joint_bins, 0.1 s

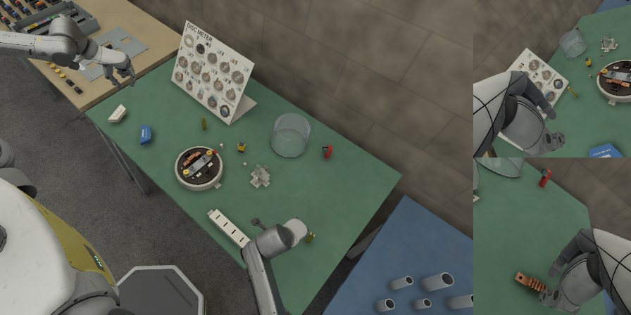R joints 23 53 -53 113 13 -68 75, 583 -293 47, 0 0 -100, 99 -16 0, 12, tips 15 31 134, 16 70 135, 7 47 80, -11 43 72. L joints 64 107 -75 127 94 -34 6, 525 440 314, 0 0 -100, -86 50 0, 12, tips 15 -30 134, 16 -71 136, 7 -47 80, -11 -43 71. Torso joints 871. Base. Camera 229 -372 1044, 39 36 -84, 68 -73 1

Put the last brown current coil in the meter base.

128 127 127 126 127 129 128 30 128 128 128 128 128 128 128 128 128 128 128 128 128 128 128 128 128 128 128 29 128 128 128 128 128 128 128 128 128 128 128 128 128 128 128 128
